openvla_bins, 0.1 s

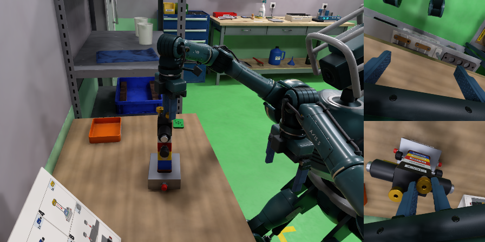R -39 -23 846, -4 88 48, 54 42 -73, 24. L 269 137 728, -3 88 48, 30 46 -83, 110. Base. Camera 646, 3 -88 -48

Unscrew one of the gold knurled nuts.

128 128 128 128 133 131 91 128 128 128 128 128 128 255 128 128 128
